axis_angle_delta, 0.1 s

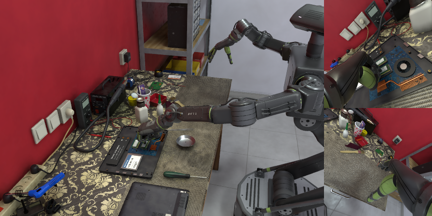R 439 -226 219, 0 0 -100, 100 0 0, 96, tips 15 -12 123, 21 106 124, 4 106 125, -13 107 122, -28 104 102. L 693 347 29, 17 2 -99, -98 -6 -17, 0, tips 21 -44 80, 17 -50 125, 6 -44 74, -10 -40 66, -23 -39 60. Camera 285 1382 880, 26 -82 -52, -96 -29 -2

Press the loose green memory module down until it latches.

right position: 0.0 0.0 0.0; rotation: 0.01 -0.96 0.27 0.1
left position: -0.2 -0.1 -0.4; rotation: 0.19 0.96 -0.19 0.4; thumb: 0.0 0.0 0.0; index: 0.0 0.0 0.0; middle: 0.0 0.1 0.1; ring: 0.0 0.0 0.0; little: 0.1 0.0 0.0
